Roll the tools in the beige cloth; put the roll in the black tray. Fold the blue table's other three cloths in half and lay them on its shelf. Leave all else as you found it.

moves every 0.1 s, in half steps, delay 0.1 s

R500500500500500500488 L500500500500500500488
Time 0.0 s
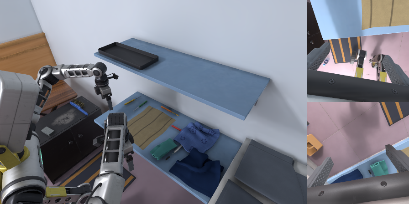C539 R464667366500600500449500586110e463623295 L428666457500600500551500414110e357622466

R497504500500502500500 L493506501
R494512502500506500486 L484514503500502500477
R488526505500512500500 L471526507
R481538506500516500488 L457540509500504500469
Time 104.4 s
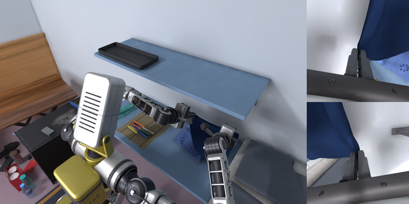C539 R581657393559544568529410533004e543664290 L545657423574544551470590467004e450631442

R505462530510500491500 L505462530509502489500
R503472521507500493500e504482510 L504470523509500492500
R502482514506500495500 L502480514506500495500
L501492507
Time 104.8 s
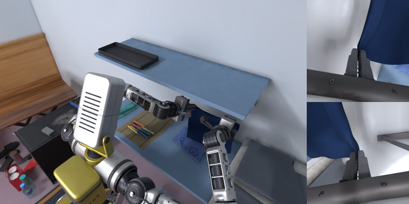C539 R582650399561535571523406527004e545660294 L546650429577535553476593473004e447630444

R500498503 L500498503
R500500500
hold
hold
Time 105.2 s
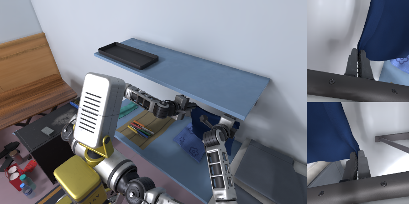C539 R582649400561534571522406526004e545659294 L546649430578534553476594474004e446629444

hold
hold
hold
hold
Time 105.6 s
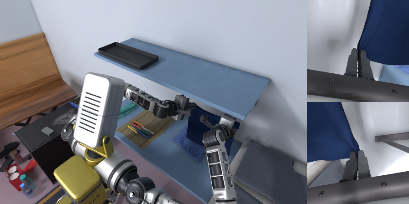C539 R582649400561534571522406526004e545659294 L546649430578535553476593473004e446630444

R496504496499500501500 L496506496499500501500
R492510491496500504500 L494512490496498504500
R485518484491500508500 L488518484491498508500e500496494
R481528479488500511500 L483526478488498511500
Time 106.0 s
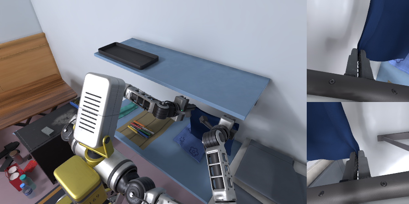C539 R581651398560538570525407528004e545660294 L545651428576538552474592471004e446630444

R479532476487500512500 L479532476488498513500
R479536473485500513500 L480536475486498515500
R479536473485500513500 L480534475485498513500
R480536478487500512500 L480534478487498512500
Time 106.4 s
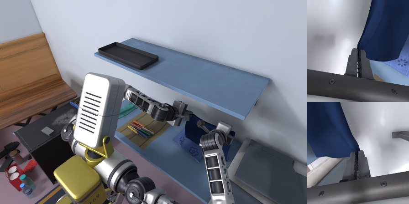C539 R576658393556550566533413538004e544662292 L541658423571550549466586461004e447630444

R481536479485500510500 L481536479487498512500
R483540478485500510500 L483540478487498512500
R483542478487500512500 L483542478488500513500
R482544476485500513500 L482544476486500515500
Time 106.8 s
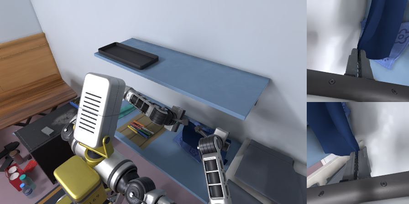C539 R572667388552561560540421546004e543664290 L536667418566561544459578453004e449633444

R480544478485500513500 L482544476485498513500
R483544478487500512500 L482544476485498513500e508512501
R483544478487500512500 L483546478486500515500e508512501
R482544476485500513500 L483544478486500515500
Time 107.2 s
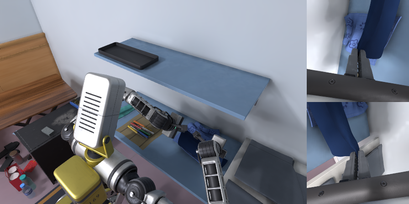C539 R568677382546571553547430554004e541667288 L532677413558572538452568445004e451636444

R482546476485500513500 L482544476486498515500
R482544476485500513500 L480542475486498515500
R480542475484500515500 L480542475486498515500
R480542475484500515500 L480544475485498516500
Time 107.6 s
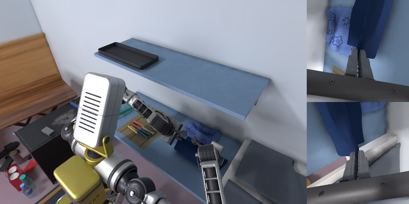C539 R564686377538581544553441561004e540669286 L528686407549581530446556438004e453640445

R480542475484500515500 L479544473486498518500
R479544473484500515500 L479542473486498518500
R479542473484500515500 L479542473486498518500
R480540475484500515500 L480540475486498518500
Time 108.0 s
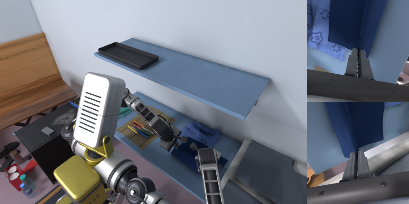C539 R560696371529590534559456568004e539670285 L524696401538590522440542431004e456646444

R480540475484500515500 L482538476486498518500
R480538478484500515500 L482538476486498518500
R481536479482500513500 L481536479488498516500
R483532481484500512500 L483534481489498515500e506518498
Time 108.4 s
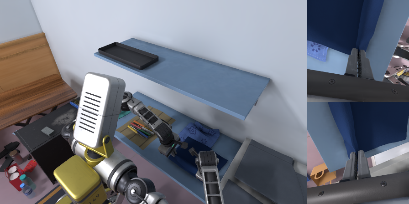C539 R555705366519596522563471572004e538671284 L519705396525596513437527427004e458652444

R483530481485500513500 L483532481488498516500
R483530481487500512500 L483530481490500516500
R484530482487500512500 L484528482490500516500
R487526482487500512500 L487526482492500515500
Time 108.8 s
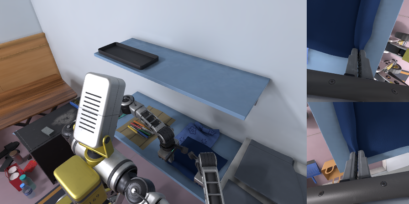C539 R551712362510599511565485575004e539670285 L516712392514599505435513425004e460656443

R491522487488500511500 L489522488493500514500
R493518493490500509500 L493518493495498512500
R497516497491500508500 L497516497495498512500
R499516499491500508500 L500514500498500510500
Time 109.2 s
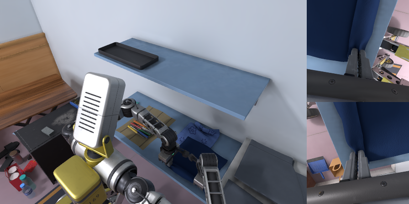C539 R550716359503600503565496576004e540670286 L514716389503600501435503424004e461661441

L500508500500500506500
R500514497
hold
hold
R503502500500500500500 L503502500
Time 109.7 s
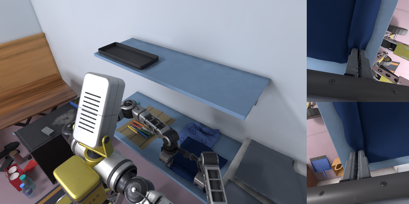C539 R549716360500600501565499576004e541669288 L514717389501600500435500424004e462662440

hold
L500502500
hold
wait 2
R500500500 L500500500
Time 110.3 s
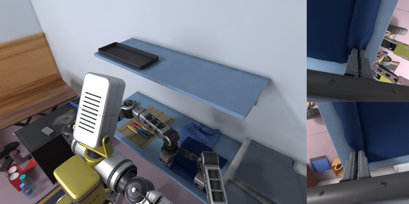C539 R550716360500600501565499576004e542669288 L514717389500600500435500424004e462662440

hold
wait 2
R500500500 L500500500
hold
hold
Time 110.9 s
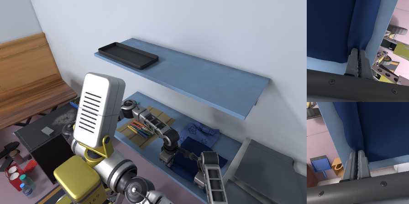C539 R549715360500600501565499576004e542668288 L514716389500600500435500424004e462661440

hold
R500502500500500500510 L500502500500500500510
R501508499500500500505 L500504500500500500505
R502516496499500501500 L499508501
R499514496499500501497 L499508501
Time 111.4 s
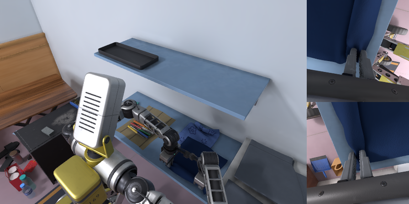C539 R550716360500600501565499576009e542669288 L514717389500600500435500424008e462661440

L500506500
R499510496499500501503
R500510497499500501509 L500506500499500501507
R500508497
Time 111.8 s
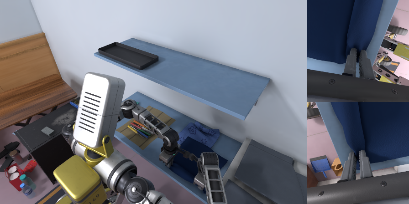C539 R549717359500600501565499576015e541669288 L514717389500600500435500424009e462662440

R501508499497500500507 L500504503501500501507
R501508499
R501506499499500501507 L501504501500500500507
hold
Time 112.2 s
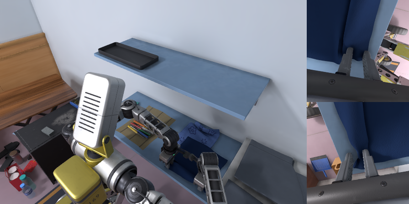C539 R549716359500600500565500576028e541669288 L514717389500600500435500424029e462662440

R503506500500502500508 L501504501500500503507
hold
L499502501500500500500
R501506499499500501500
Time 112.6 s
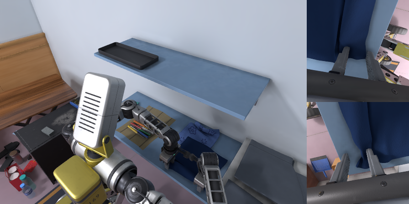C539 R549716359500600501565499576036e541669288 L514717389500600500435500424036e462662440

hold
L501504501
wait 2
R500498500 L500496503
R500486500 L500486503
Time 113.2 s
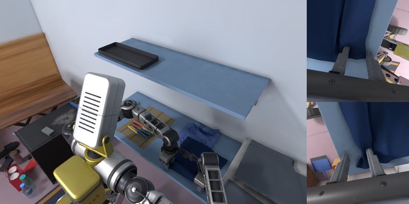C539 R549716359500600501565500576036e541669288 L514717389500600500435500424036e462662440

R500470503 L499472501
R500454506 L497460503
R501452504 L498460504
R500462503 L500468503
